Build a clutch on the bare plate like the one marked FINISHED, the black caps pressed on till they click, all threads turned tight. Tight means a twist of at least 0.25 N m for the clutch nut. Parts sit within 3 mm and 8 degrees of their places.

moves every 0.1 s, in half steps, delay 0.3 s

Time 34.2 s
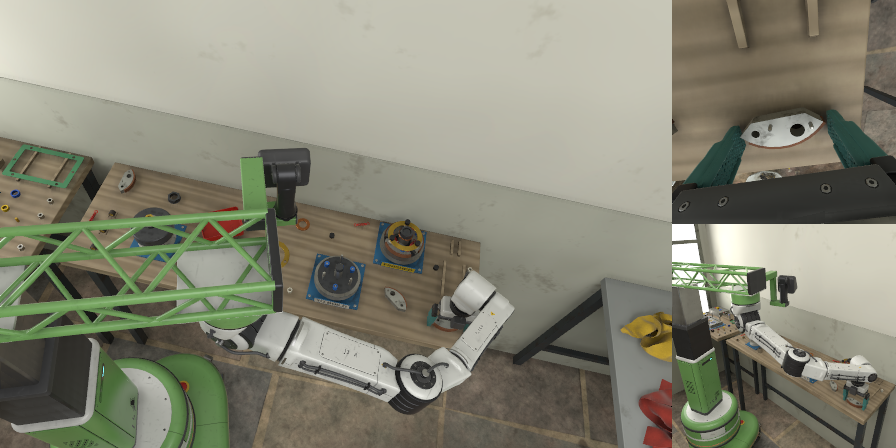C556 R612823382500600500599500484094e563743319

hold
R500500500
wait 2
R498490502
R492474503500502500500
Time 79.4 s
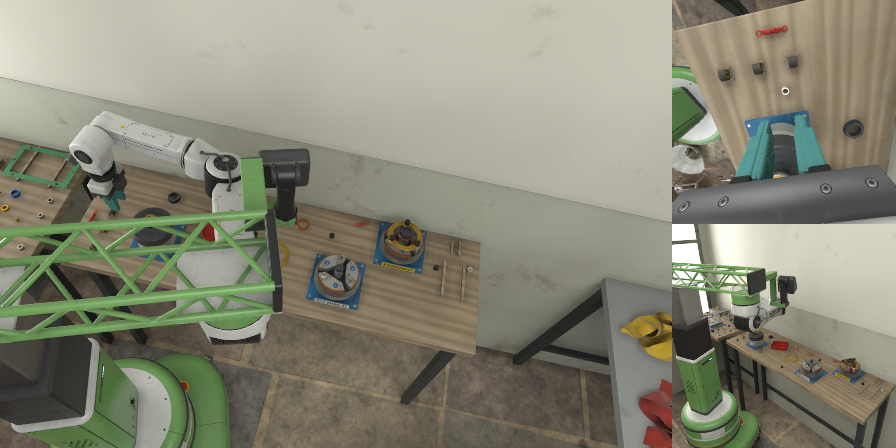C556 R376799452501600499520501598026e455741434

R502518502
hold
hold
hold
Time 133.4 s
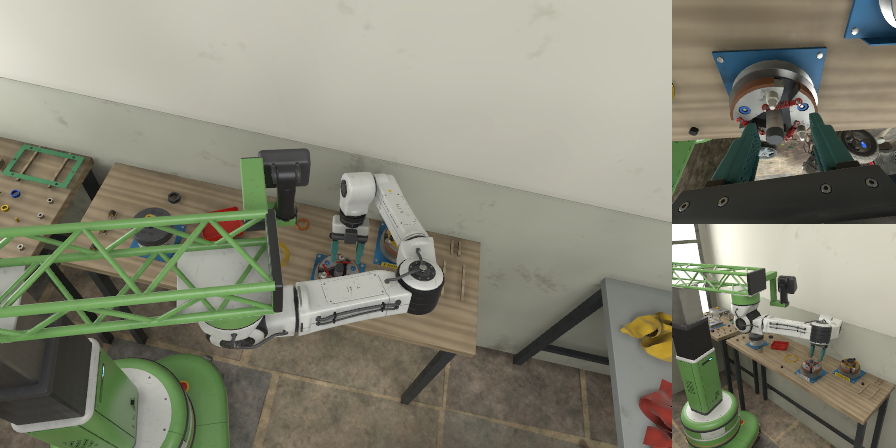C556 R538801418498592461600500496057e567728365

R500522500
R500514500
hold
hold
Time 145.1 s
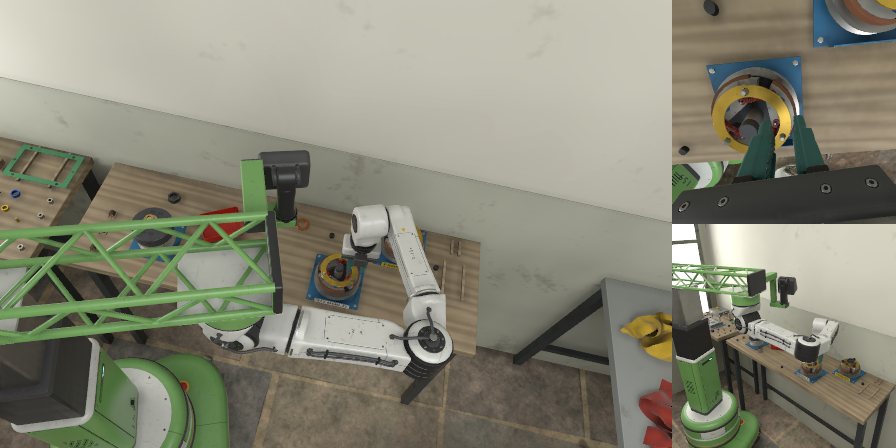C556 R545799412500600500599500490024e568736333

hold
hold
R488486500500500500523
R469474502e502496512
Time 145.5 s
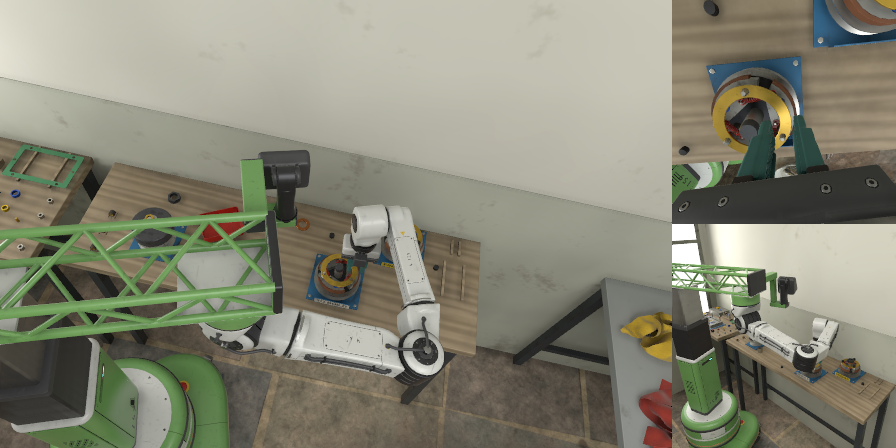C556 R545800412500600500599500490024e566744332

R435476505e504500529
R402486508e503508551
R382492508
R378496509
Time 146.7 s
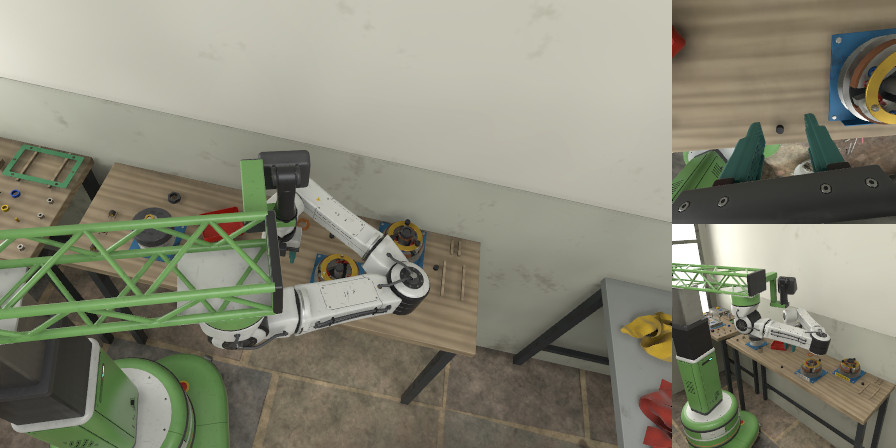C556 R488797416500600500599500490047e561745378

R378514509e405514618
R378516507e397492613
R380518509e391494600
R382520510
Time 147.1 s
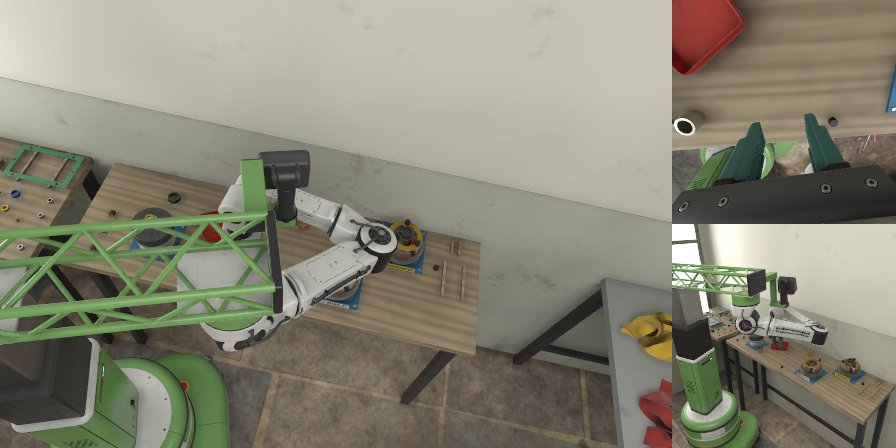C556 R462800418500600500599500490047e543750405

R388524506
R400526506
R426526506
R455524504
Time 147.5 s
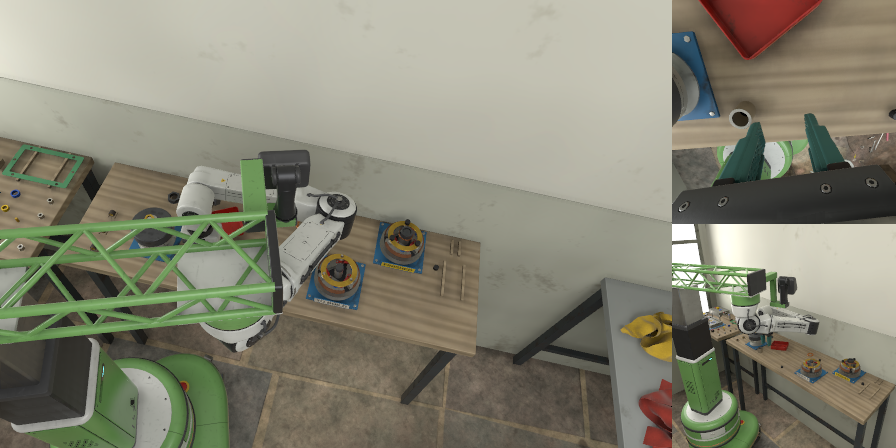C556 R437804420500600500599500490047e520751423

R480514499
R494504501
R500500500
hold
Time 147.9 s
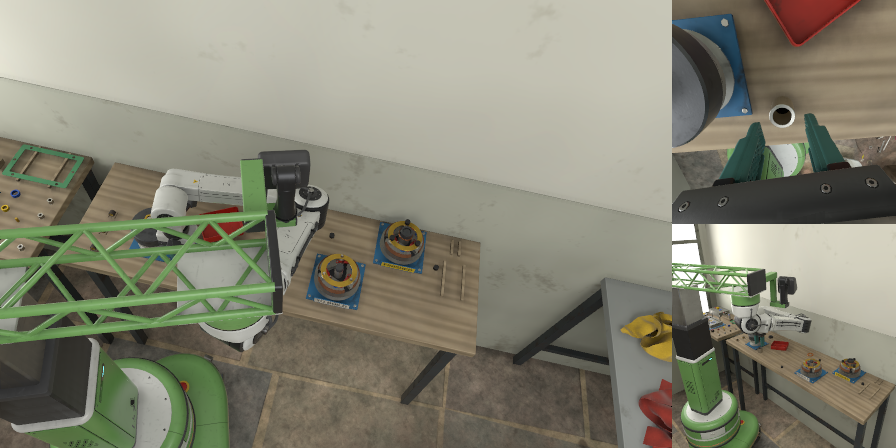C556 R426809420500600500599500490047e509753428

hold
R502512502
R502528502
R502536502
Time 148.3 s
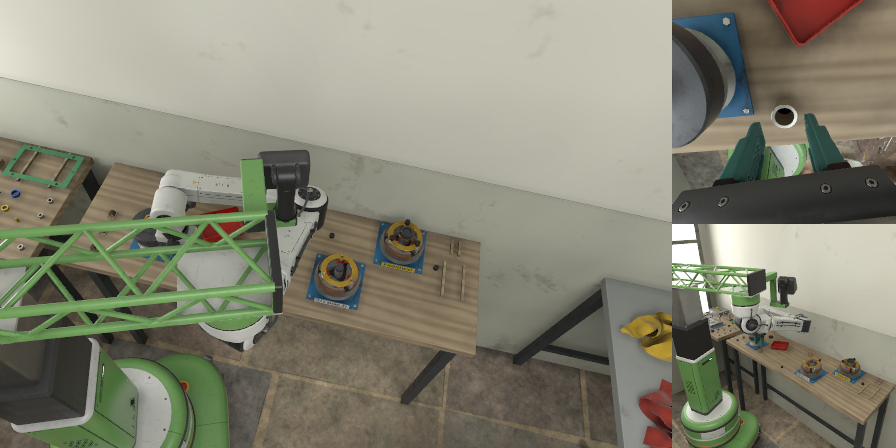C556 R426809420500600500599500490047e509754427

R502534500
R502524502500502500500
R500514500
R500508500
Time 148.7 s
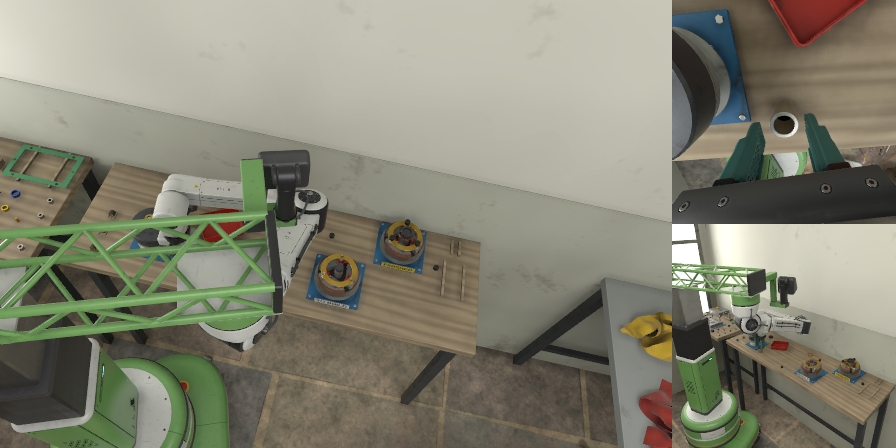C556 R427816421500600500599500490047e509757426

hold
hold
hold
R500498500500500500481
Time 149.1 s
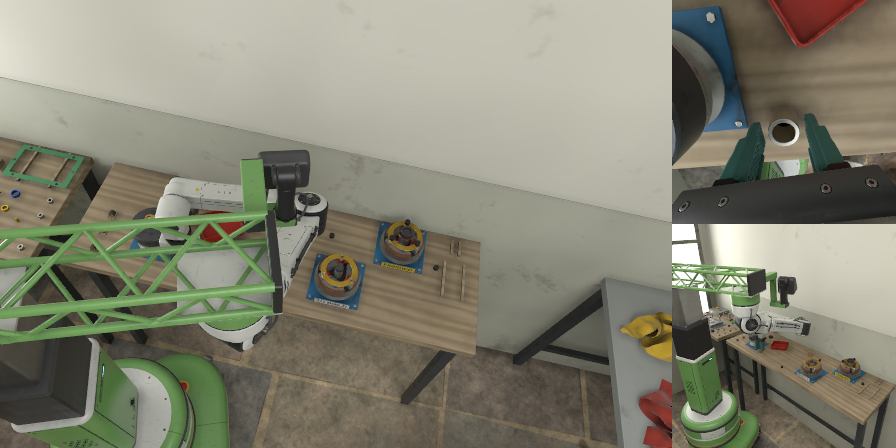C556 R427818421500600500599500489047e509758426

hold
hold
hold
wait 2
R502490498500500500493
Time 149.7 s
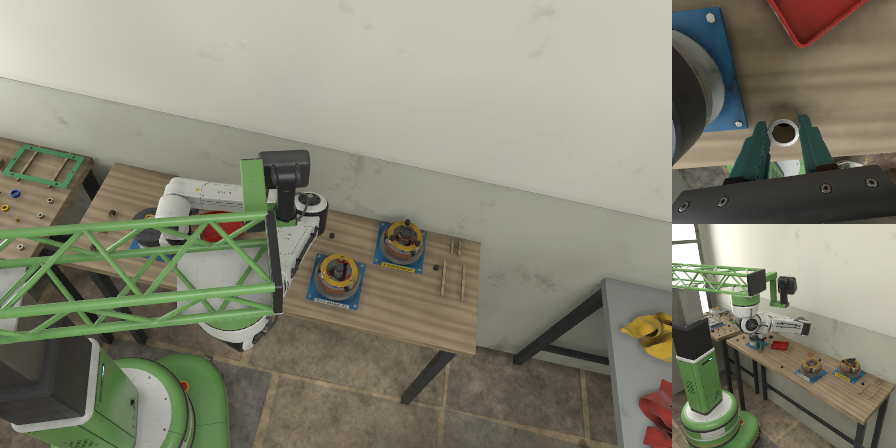C556 R427818421500600500599500489034e509758426

R506474499500500500504
R529458498
R561450496
R588450492500502500500
R602456490
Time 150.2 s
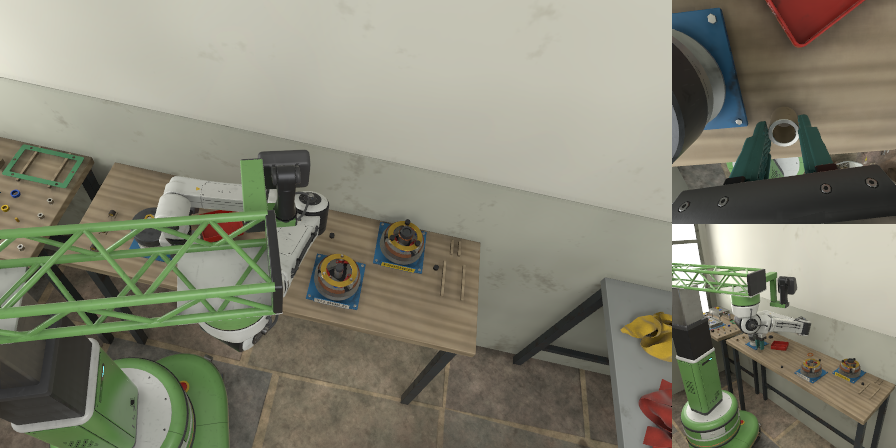C556 R428814421500600500599500489033e512755426

R610462491498504498500
R612466492e606474424
R612470492500502500500
R612472492500502500500
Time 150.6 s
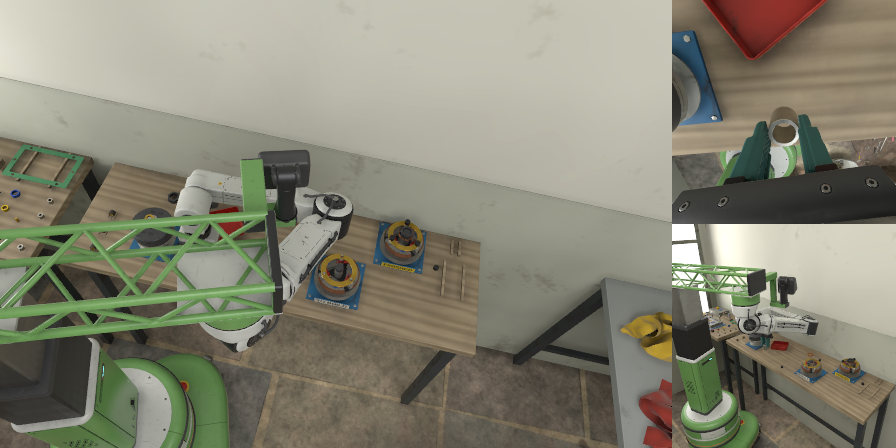C556 R446805419500600500599500488033e532748416

R612474492
R612476492500504500500
R612478492
R614478492500504500500
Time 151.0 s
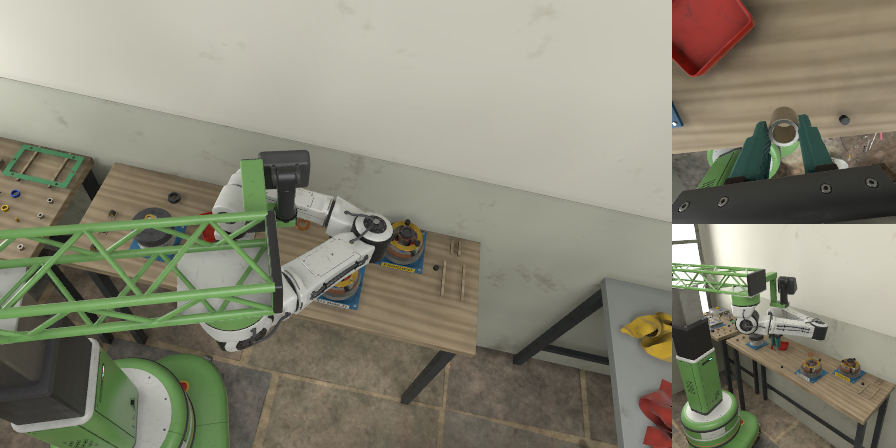C556 R470799418500600500599500486033e553742395

R614480492
R614482492e533480381
R614486492500502498500e522488388
R617488490500504498500e513488395
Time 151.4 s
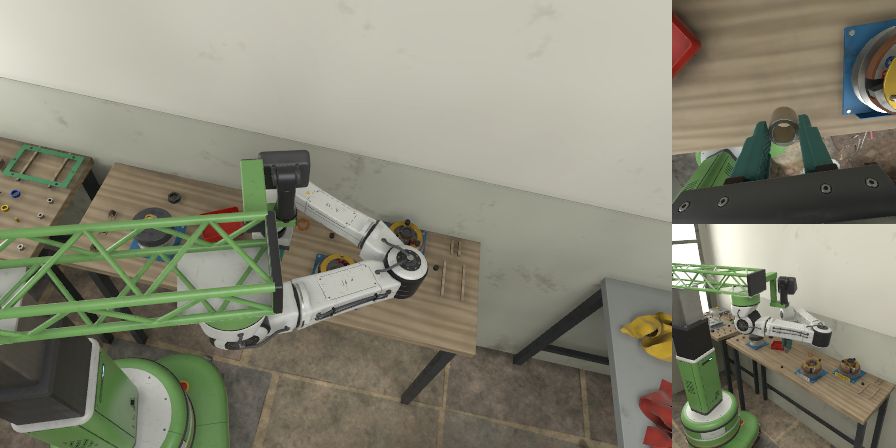C556 R494794416499600500599501483033e565736369

R611492489e507486406
R602496492500502500500
R581504495500502500500
R555510496
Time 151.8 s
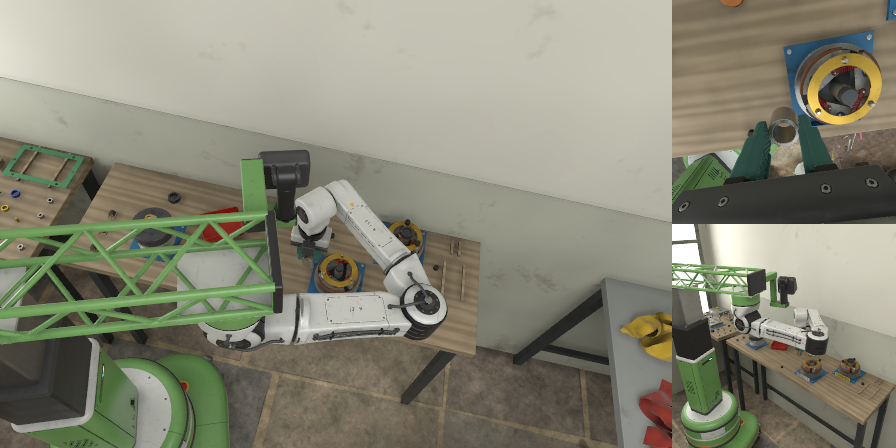C556 R518791414500600500598500482033e569734346

R531512498
hold
hold
hold
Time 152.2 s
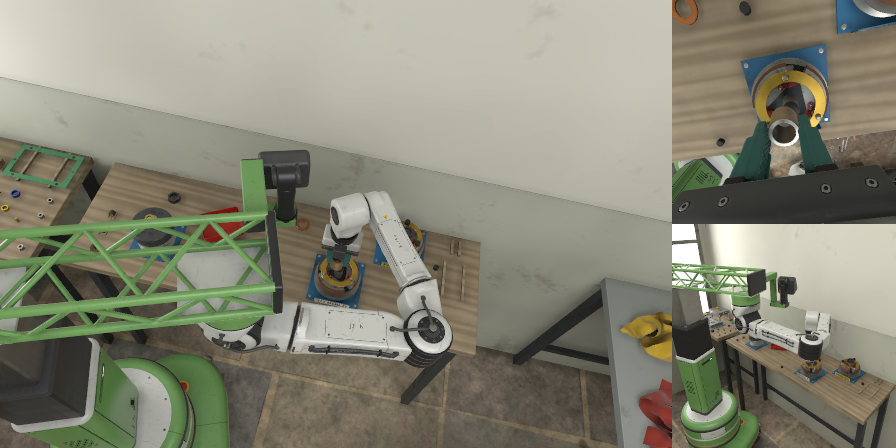C556 R533793413499600500598501481033e569734338

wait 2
R500500500
R500504502
R500506502
R498508500
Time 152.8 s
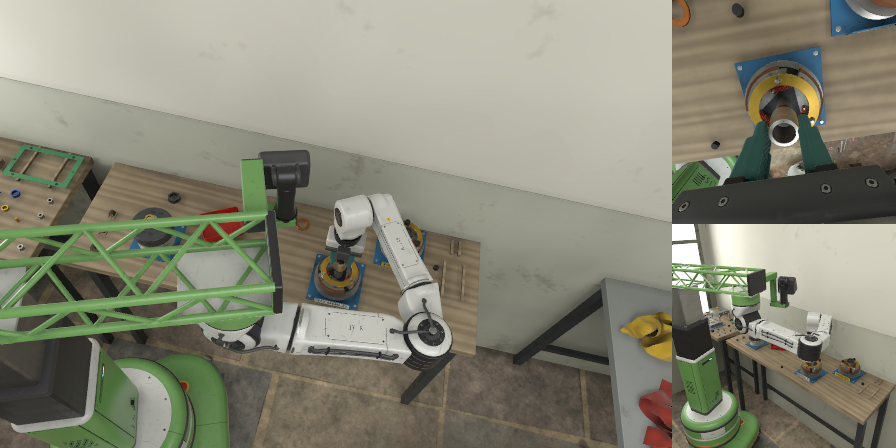C556 R534793413500600500598500481033e568734338

R498510500
R500512500
R500512500
R500510500
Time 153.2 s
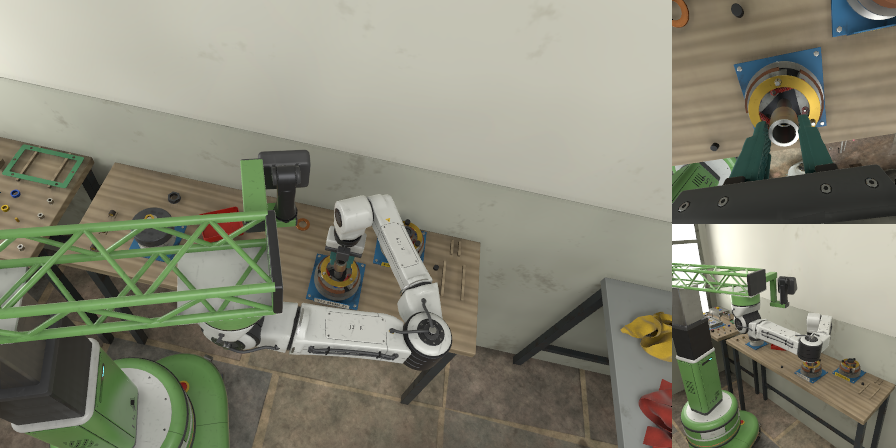C556 R534795413500600500598500481033e568735338

R500510500
R500510500
R498510500
R500510500
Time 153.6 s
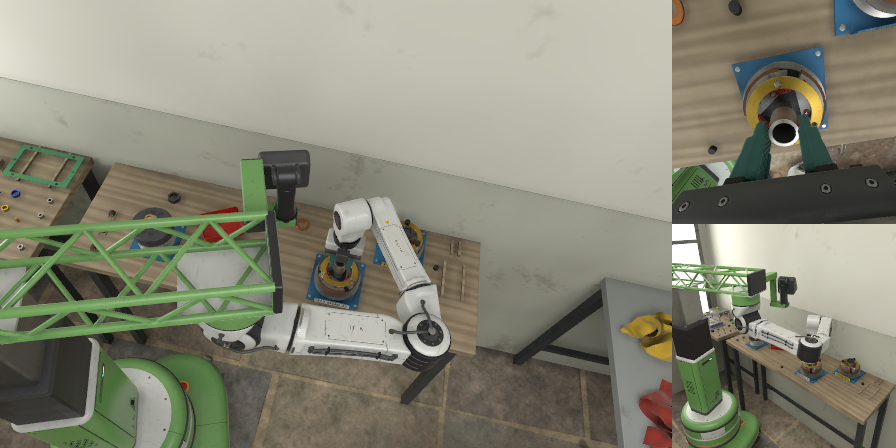C556 R534798413500600500598500481033e568736338

R500510500
R500512500
R498512500
R498510500
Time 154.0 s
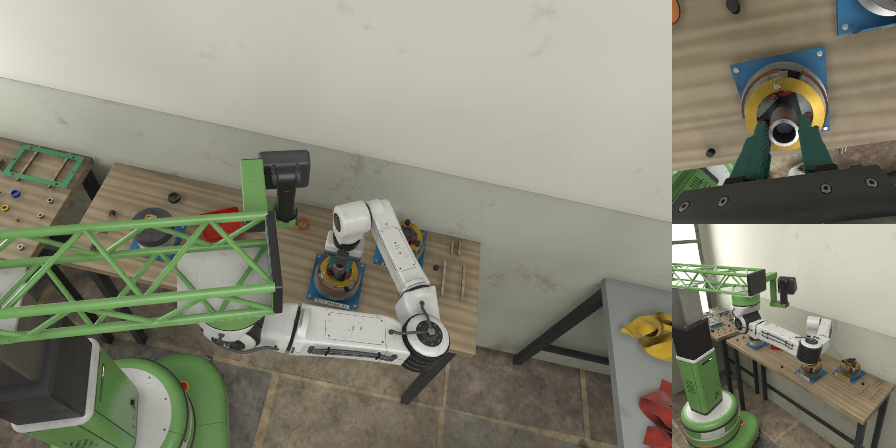C556 R534800413500600500598500481033e568738338

R500510500
R500510500
R500510498
R500510498
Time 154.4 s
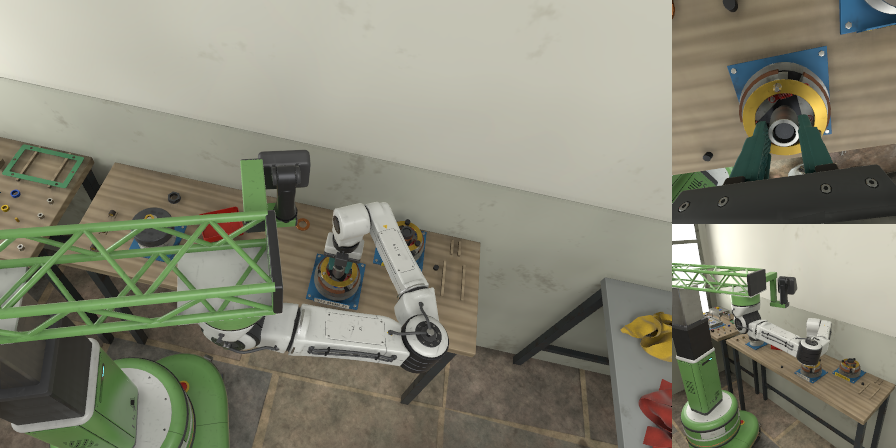C556 R534803413500600500598500481033e568739338

R500510500
R500510500
R500510500
R500508500
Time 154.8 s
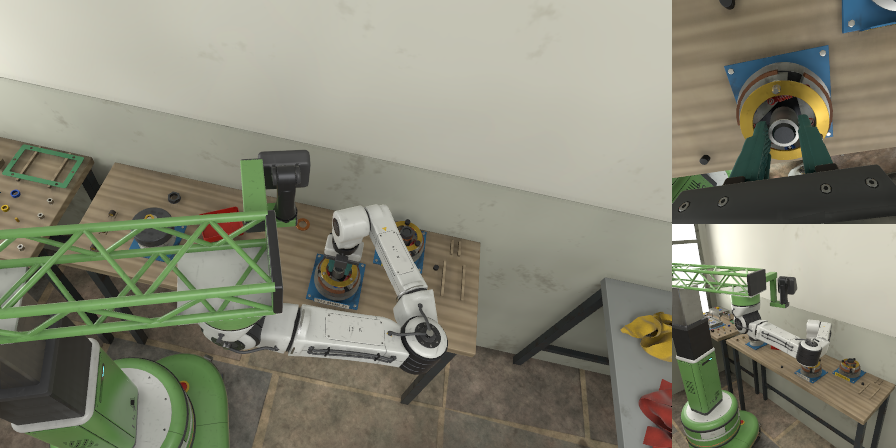C556 R534805413500600500598500481033e568740338

hold
R500498500
hold
hold
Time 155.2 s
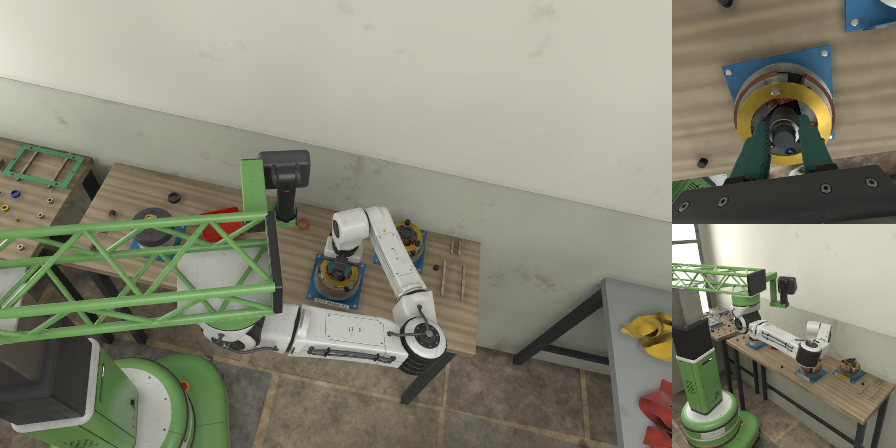C556 R534807413500600500598500481033e568741338

hold
hold
hold
R500500500500500500510
R500500500500500500507
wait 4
R498490500
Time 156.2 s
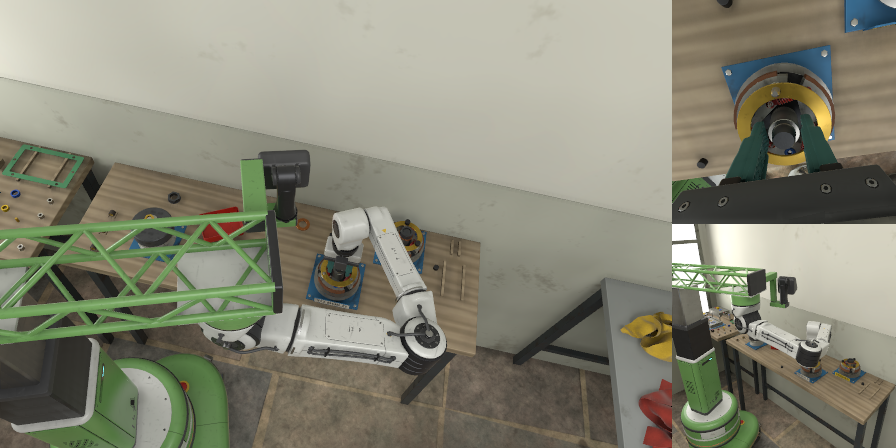C556 R534807413500600500598500481040e568741338

R498472502
R492454511498484500500
R483442532496454499500
R473448549492428499500
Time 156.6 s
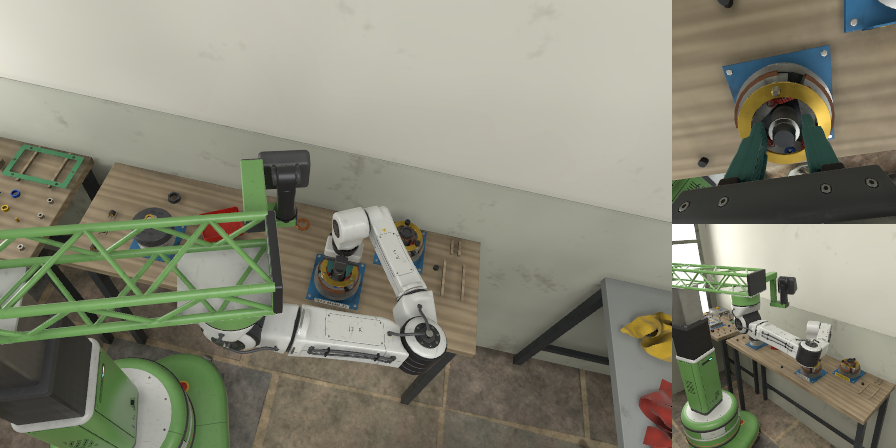C556 R534804413500600500598500481040e568740338

R468468558490414499500
R465488562490408499500
R467502564492408497500
R469510564493408495500
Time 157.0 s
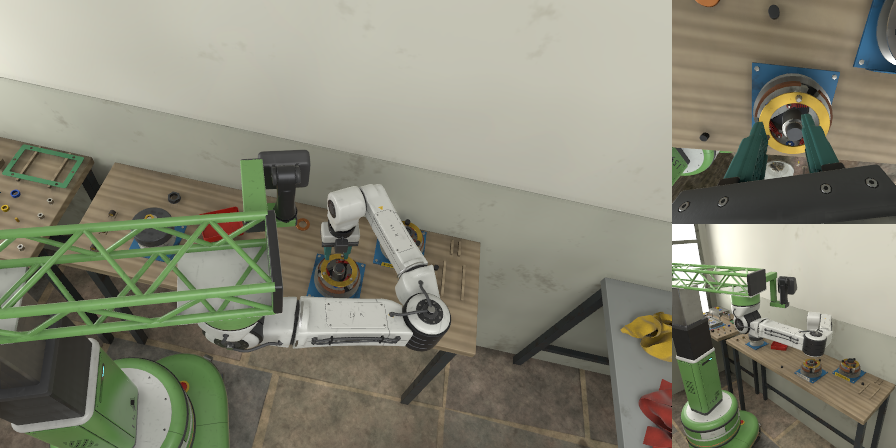C556 R528794423502600494594500533040e569731353

R469518564495406493500
R468522566495406493500e472502585
R466524566497408492500
R466530566499408492500
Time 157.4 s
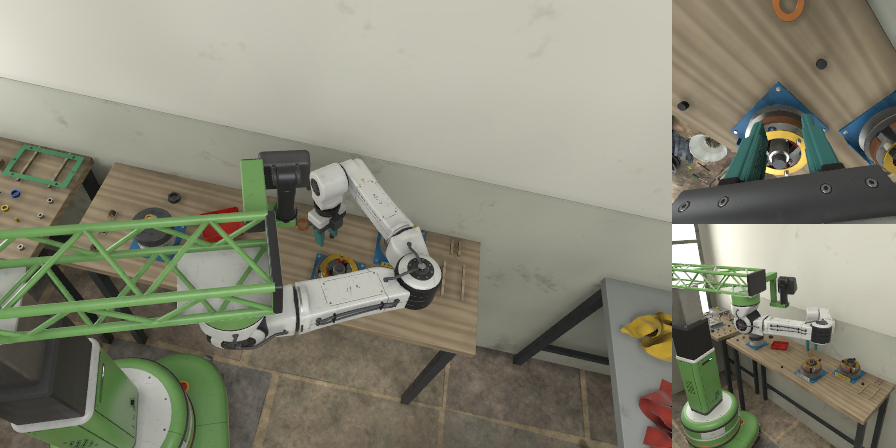C556 R522797437511599493553500585040e565728373

R468534568499406490500
R468538568501410490500
R469542564503416492500
R475542551503430494500
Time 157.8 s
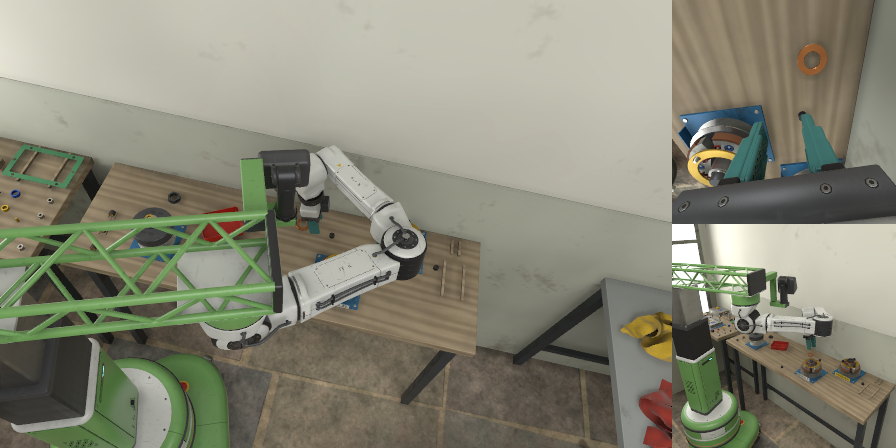C556 R516803449518598500497501600040e558728389

R483538536503450496500
R489528519502472498500
R495514507
hold
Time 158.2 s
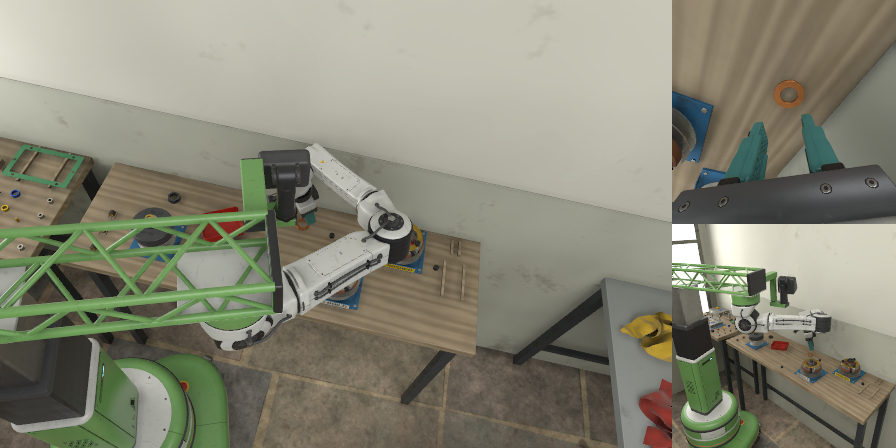C556 R510811460520597511449501586040e553731397

hold
R500498500
R500500500500500500516
R500506500
R500514500
R500518500502500498500
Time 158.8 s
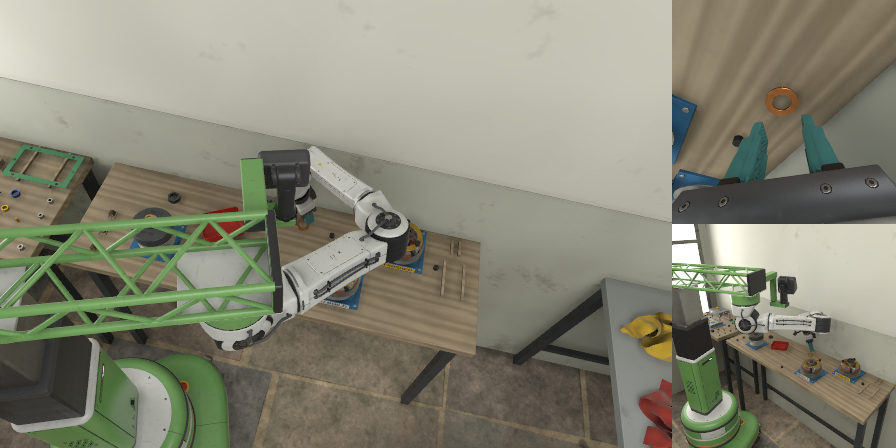C556 R510813461520597513445500583040e553732397

R500520500
R500522500
R500526500
R498528500
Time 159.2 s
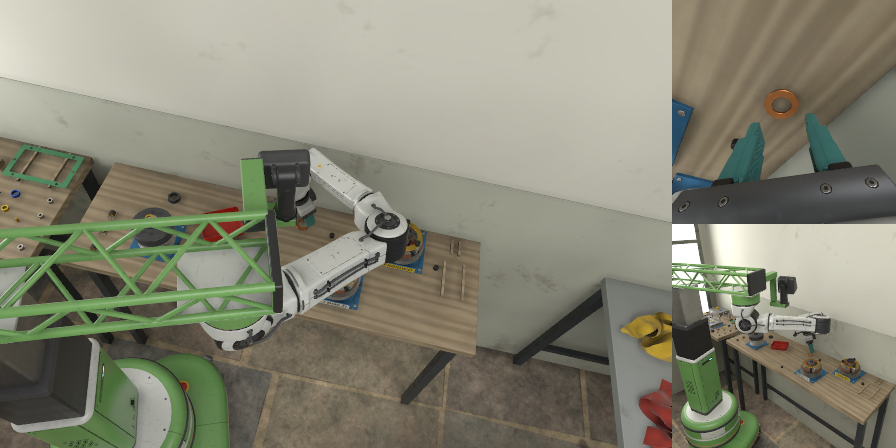C556 R510816462521597514445500583056e552733397

R500528500
R500518500
hold
hold
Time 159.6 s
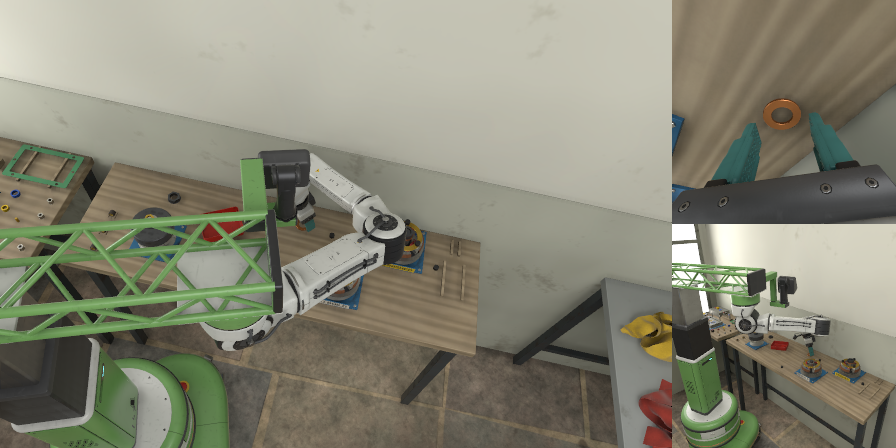C556 R510823462521597514445500583056e552737398

R500500500500500500480
hold
hold
hold
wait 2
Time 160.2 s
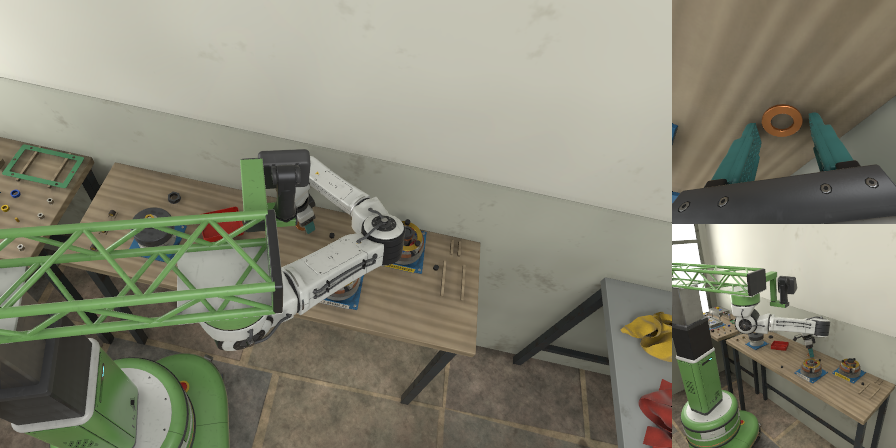C556 R510823462521597514445500583055e552737398

R500492498
R503476494500502500492e507490493
R511456479500512500500e517480480
R525440453500528500500e527468463
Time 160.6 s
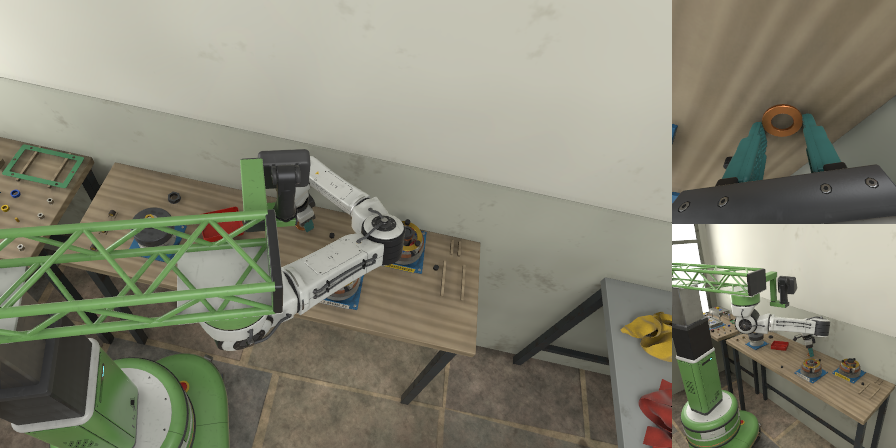C556 R510823462521597514445500583043e552737398

R538434431500542500500e534464448
R546436418498550500500
R549442410498554500500
R550448406500558500500
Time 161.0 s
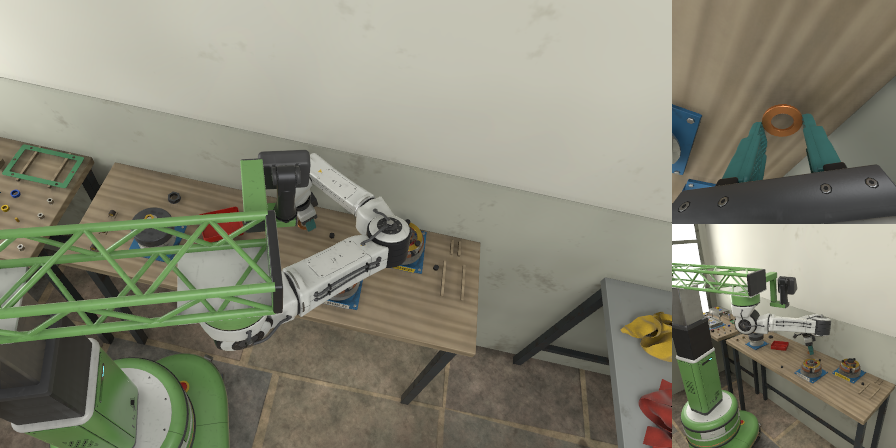C556 R513814455522597511456500590043e557731391

R550452402500560500500
R552456400498560500500
R550466402498558500500
R547480408498556500500e520496404
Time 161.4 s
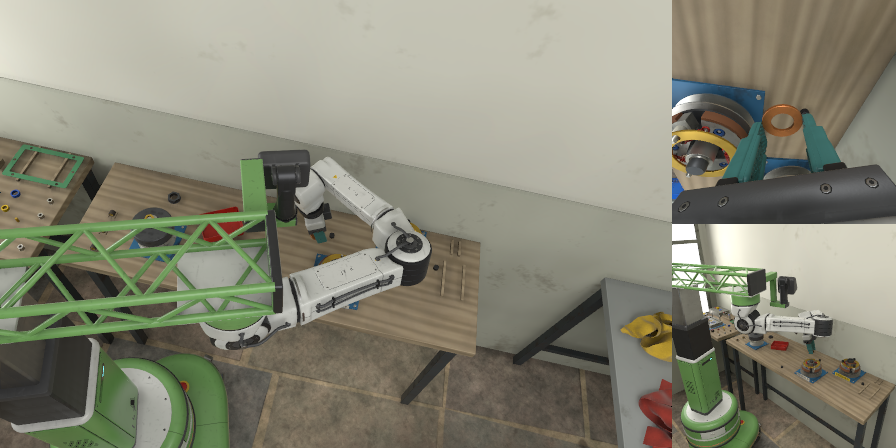C556 R523802436525597502495499600043e565724374

R539496425500546500500e511504423
R525512453500530500500e509512451
R512518475498514500500
hold
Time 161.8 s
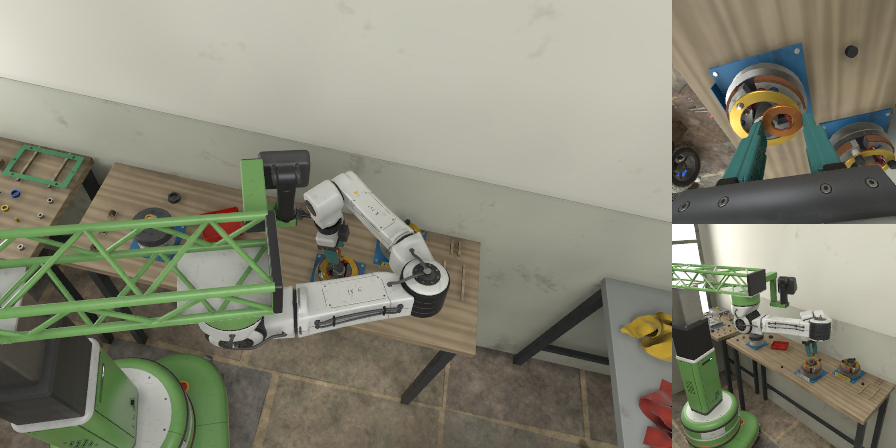C556 R534796416523597492535500594043e569723355

hold
hold
R500500500
R500502502502500500500
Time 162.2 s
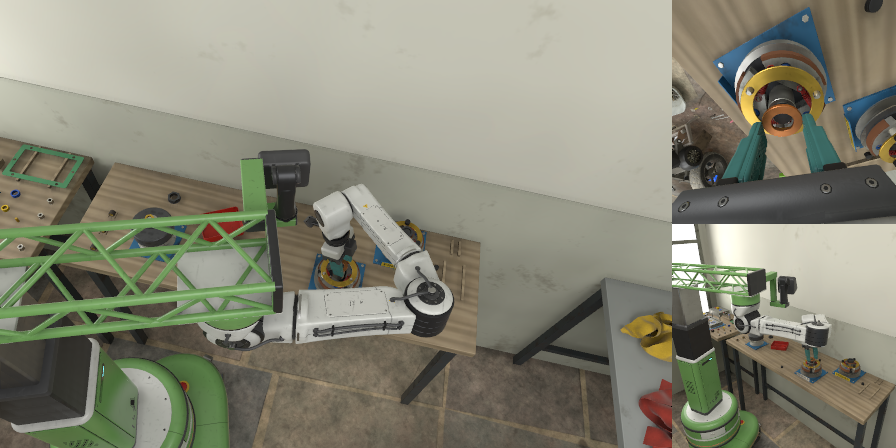C556 R536799412522597489544500590043e569724352

R502506502
R500508500
R500510500
R500512500
R500512500
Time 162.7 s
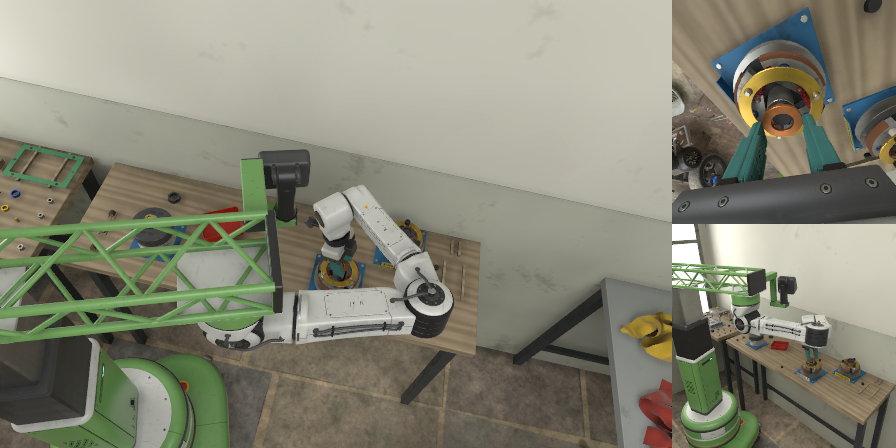C556 R536800412522597489544500590043e569725352

R500510500
R500510500
R498510500
R498506500
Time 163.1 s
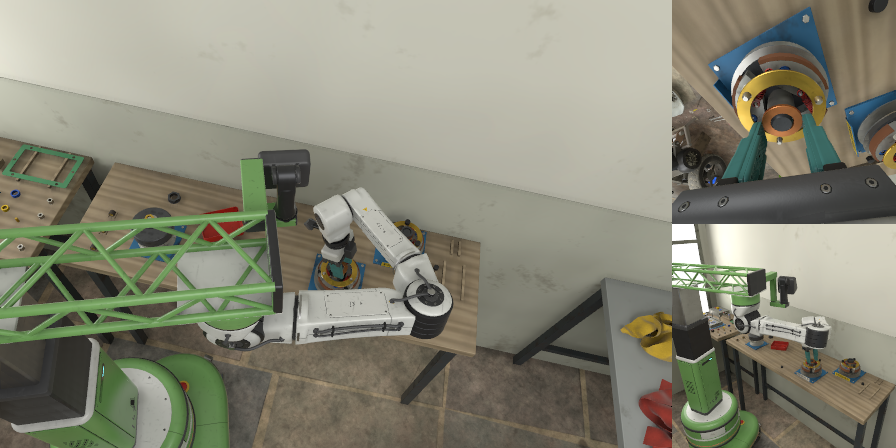C556 R536802412522597489544500590043e569726352

hold
R500500500
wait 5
R500500500500500500510
R500500500500500498507
hold
R500500500500500500500
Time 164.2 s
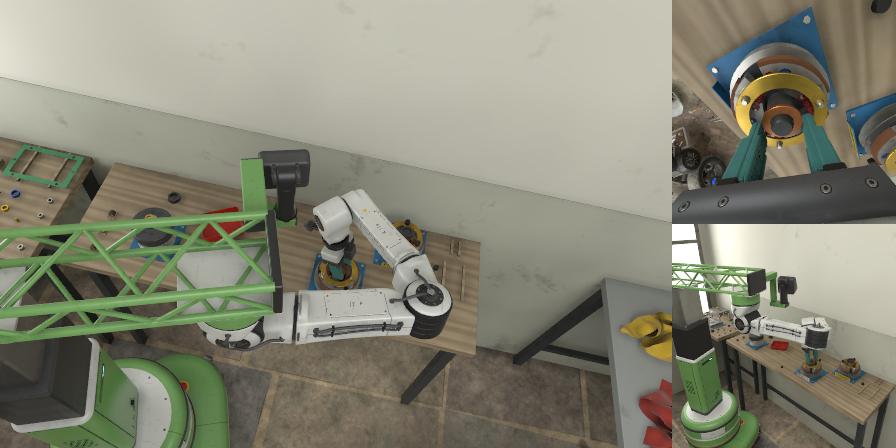C556 R536803412522597489544500590043e569727352

hold
hold
R498492500
R498484500
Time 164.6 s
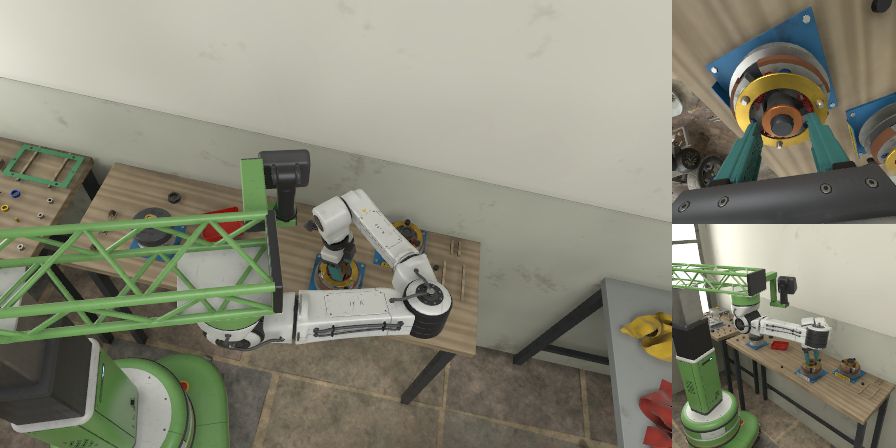C556 R536804412522597490544500590049e569727352

R500476500
R500476500
R500482500
R500490500
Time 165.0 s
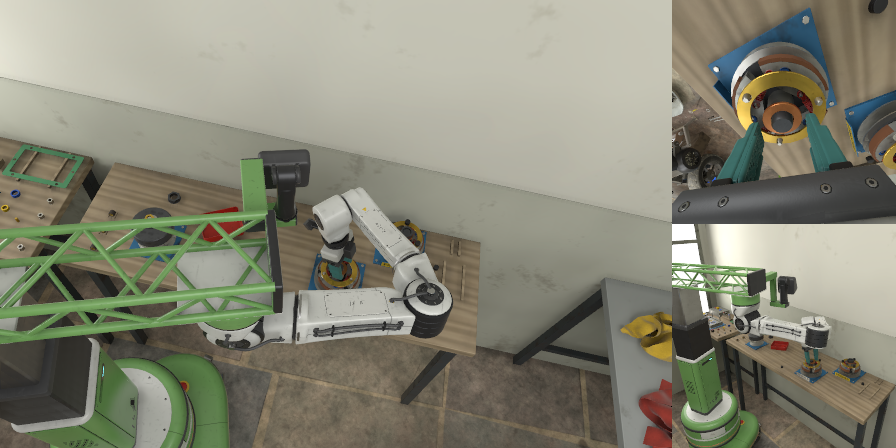C556 R536801412522597490544500590050e569725352

hold
hold
hold
Re501514496
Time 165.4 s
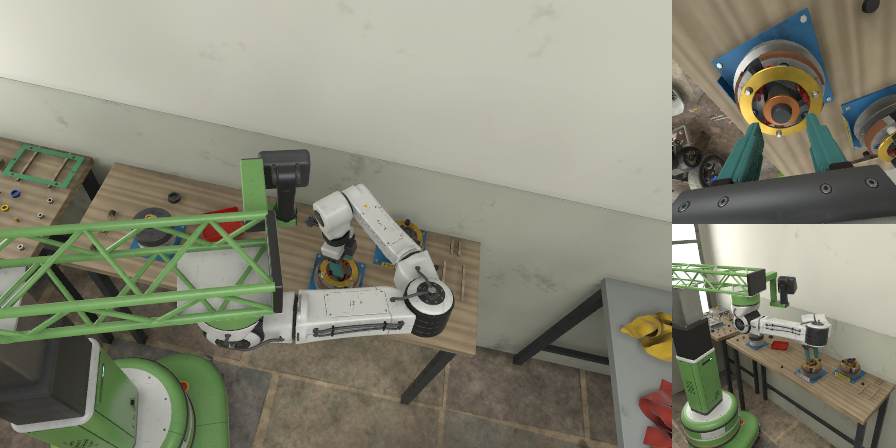C556 R536798412522597490544499590050e569723352

Re499544492
Re497560490
Re495564489
Re493566489
Re493556491
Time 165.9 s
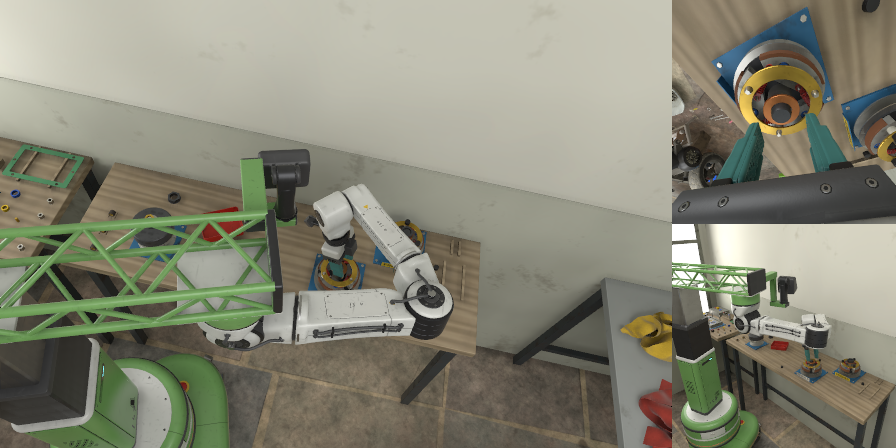C556 R536798412522597489544500590050e569731350

hold
hold
R500500500
hold
